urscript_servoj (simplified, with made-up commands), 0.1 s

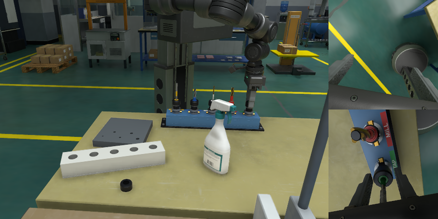R joints 89 6 -112 105 -69 -6 142, 430 -53 113, 0 0 -100, -72 69 0, 42. L joints -6 132 7 113 -69 38 125, 375 510 441, 0 0 -100, 0 -100 0, 110. Torso joints 751. Base. Camera 991 -936 503, -72 56 -39, 61 79 0
right: servoj([1.5542, 0.0986, -1.9541, 1.8324, -1.2025, -0.1132, 2.4829])
right: rq_move(157)
left: servoj([-0.1050, 2.3119, 0.1228, 1.9779, -1.2105, 0.6578, 2.1901])
left: rq_move(0)
set_torso([0.751])
set_base([0.000, 0.000, 0.0000])

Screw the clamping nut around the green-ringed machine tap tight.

right: servoj([1.5787, 0.0864, -2.0020, 1.8334, -1.1518, -0.1010, 2.0109])
left: servoj([-0.1081, 2.3082, 0.1230, 1.9824, -1.2074, 0.6516, 2.1952])
set_torso([0.753])
set_base([0.000, 0.000, 0.0001])
